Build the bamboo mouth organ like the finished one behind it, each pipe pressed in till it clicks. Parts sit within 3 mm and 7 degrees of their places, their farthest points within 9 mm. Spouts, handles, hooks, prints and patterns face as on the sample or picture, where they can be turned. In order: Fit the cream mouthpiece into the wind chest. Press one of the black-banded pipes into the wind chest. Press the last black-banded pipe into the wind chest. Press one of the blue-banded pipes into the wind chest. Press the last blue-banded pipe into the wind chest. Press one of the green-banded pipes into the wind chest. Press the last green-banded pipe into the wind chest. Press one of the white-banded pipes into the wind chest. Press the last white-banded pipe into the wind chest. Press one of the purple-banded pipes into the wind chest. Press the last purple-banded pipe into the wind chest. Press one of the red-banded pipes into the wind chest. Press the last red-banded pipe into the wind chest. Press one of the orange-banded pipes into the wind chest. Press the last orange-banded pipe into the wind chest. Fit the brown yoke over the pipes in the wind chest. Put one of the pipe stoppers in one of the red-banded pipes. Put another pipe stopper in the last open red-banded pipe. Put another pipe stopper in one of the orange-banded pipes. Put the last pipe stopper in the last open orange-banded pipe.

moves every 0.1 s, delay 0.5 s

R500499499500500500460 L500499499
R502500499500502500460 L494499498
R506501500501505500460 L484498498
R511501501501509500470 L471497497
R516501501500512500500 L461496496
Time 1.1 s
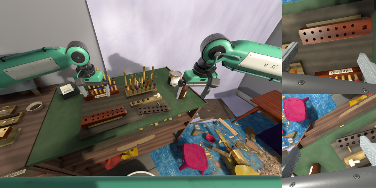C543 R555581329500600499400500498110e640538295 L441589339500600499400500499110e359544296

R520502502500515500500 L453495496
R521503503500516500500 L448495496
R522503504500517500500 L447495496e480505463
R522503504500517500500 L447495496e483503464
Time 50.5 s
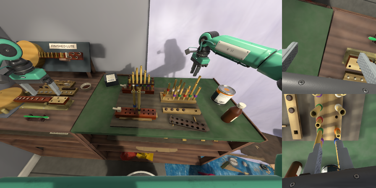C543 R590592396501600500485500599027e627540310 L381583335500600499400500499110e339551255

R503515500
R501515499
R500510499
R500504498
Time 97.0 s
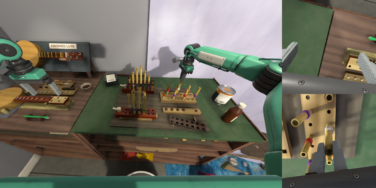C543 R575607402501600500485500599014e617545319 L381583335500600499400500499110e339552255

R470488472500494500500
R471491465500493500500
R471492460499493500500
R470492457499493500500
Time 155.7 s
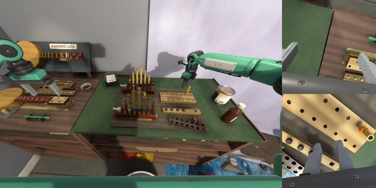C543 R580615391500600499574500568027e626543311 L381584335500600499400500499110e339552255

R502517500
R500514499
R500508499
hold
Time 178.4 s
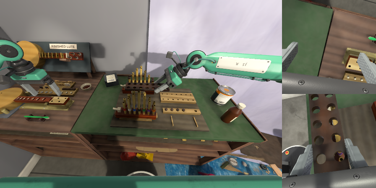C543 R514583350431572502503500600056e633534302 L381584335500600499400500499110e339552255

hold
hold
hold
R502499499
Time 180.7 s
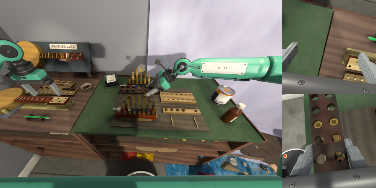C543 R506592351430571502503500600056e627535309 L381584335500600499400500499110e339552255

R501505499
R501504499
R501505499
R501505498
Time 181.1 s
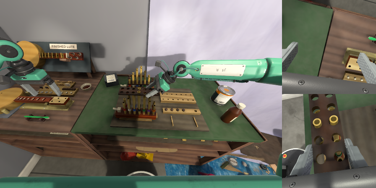C543 R506594351430571502503500600056e627536309 L381584335500600499400500499110e339552255

R501505498
R501505499
R501505499
R501504499
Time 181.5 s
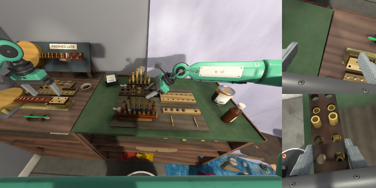C543 R506597351430571502503500600056e627537310 L381584335500600499400500499110e339552255

R501504499
R501505499
R501505499
R501505499
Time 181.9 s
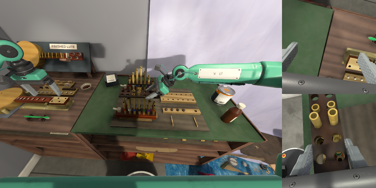C543 R506599351430571502503500600056e627538310 L381584335500600499400500499110e339552255

R501505498
R501505498
R501504499
R501504499
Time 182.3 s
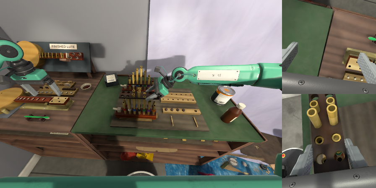C543 R506602351430571502503500600056e626540310 L381584335500600499400500499110e339552255

R501504499
R501505499
R501505499
R501505499
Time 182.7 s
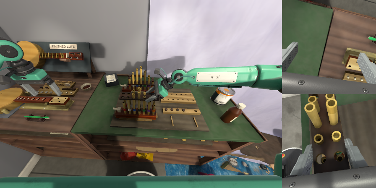C543 R506604351430571502503500600056e626541311 L381584335500600499400500499110e339552255

R501505499
R501505499
R501504498e497499502
R501504498e497499502
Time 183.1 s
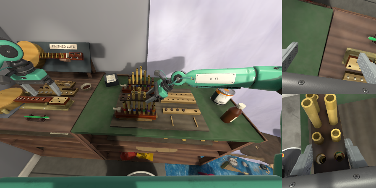C543 R506607351430571502503500600056e626542311 L381584335500600499400500499110e339552255

R501504499e498503502
R501505499
R501505499
R501505499
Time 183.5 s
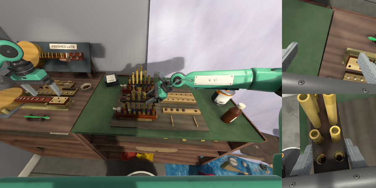C543 R506609351430571502503500600056e626543312 L381584335500600499400500499110e339552255

hold
hold
hold
hold
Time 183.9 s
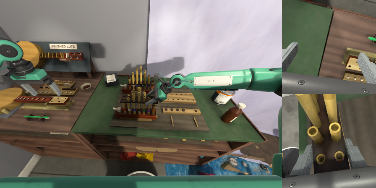C543 R506611351430571502503500600056e625543312 L381584335500600499400500499110e339552255

R501500498501500500500
R501501498
R501503499
R501505499
R501505499
R501505499
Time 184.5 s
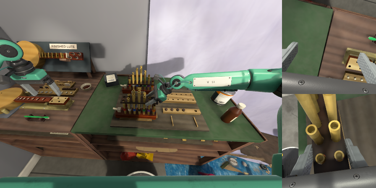C543 R506613351430571502503500600056e625544312 L381584335500600499400500499110e339552255

R501505499
R501504499
R501504499
R501505499
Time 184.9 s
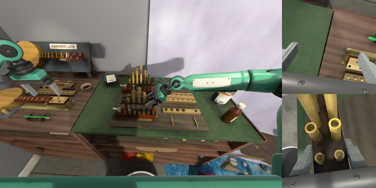C543 R506614351430572503503499600056e625544313 L381584335500600499400500499110e339552255

R501505499
R501505499
R501505498
R501505498
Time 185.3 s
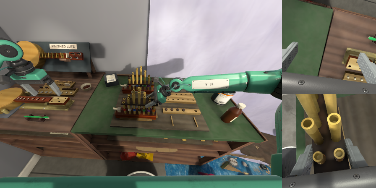C543 R506617351430571503503499600056e625546313 L381584335500600499400500499110e339552255

R501504499
R501504499
R500504499
R501505499
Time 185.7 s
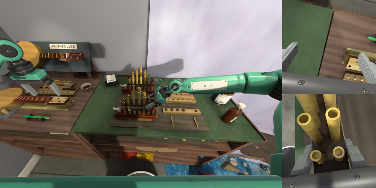C543 R506619351430572503503499600056e625547313 L381584335500600499400500499110e339552255

R501505499
R501505499
R501505499
R501505499
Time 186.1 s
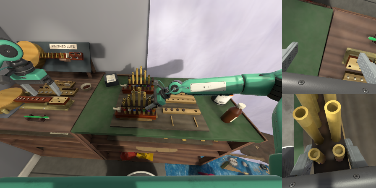C543 R506622351430571503503499600056e624548314 L381584335500600499400500499110e339552255

R501505499
R501505499
R501505499
R501504498
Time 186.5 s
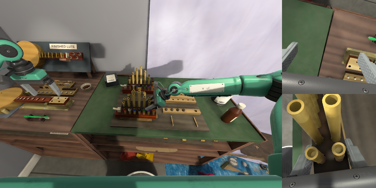C543 R506624351430571503503499600056e624550314 L381584335500600499400500499110e339552255

R501503498
R501499499
hold
hold
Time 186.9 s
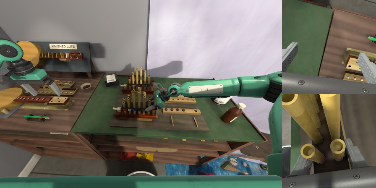C543 R506627351430571503503499600056e624551315 L381584335500600499400500499110e339552255

hold
hold
hold
R501499498500500500513
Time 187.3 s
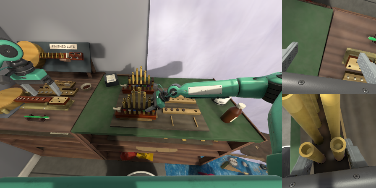C543 R506628351430571502503500600056e624552315 L381584335500600499400500499110e339552256

hold
hold
hold
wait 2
R502498499
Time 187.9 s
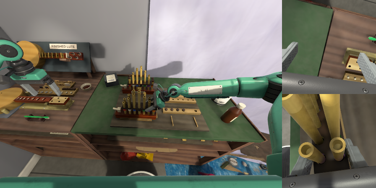C543 R506628351430571502503499600062e624552315 L381584335500600499400500499110e339552255

R506493499
R512488498
R517484497
R519482498
R520482499500502497500
R522484499500503493500
R522488500499505488500
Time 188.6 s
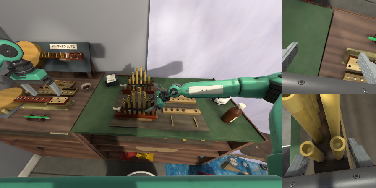C543 R507627351430571502503500600069e625552314 L381584335500600499400500499110e339552255

R522491501498507485500e495467498
R523494503498508485500e491467500
R524498504498508485500e490472501
R524505505497508484500e488480505
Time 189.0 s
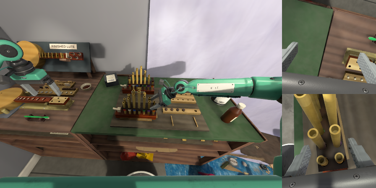C543 R515620351431573503504499600069e631549308 L381584335500600499400500499110e339552255

R522511507496508484500
R519514507496508485500e484493512
R517516507496508485500e484501514
R516518506495508485500e482503516
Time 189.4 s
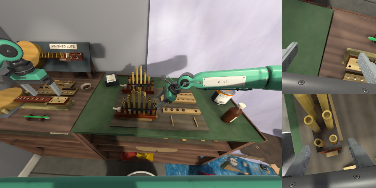C543 R525616352447585508514499599069e630535306 L381584335500600499400500499110e339552256

R515518504495507485500e481505517
R514518504495507485500e481510518
R514520503495507486500e481511517
R514526504496505491500e485514514
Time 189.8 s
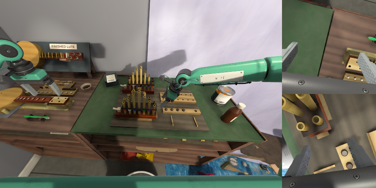C543 R534620355469595508525500597069e625529309 L381584335500600499400500499110e339552255

R513531505e497523508
R510530504500501499500e503529505
R506525502e502524504
R502519500
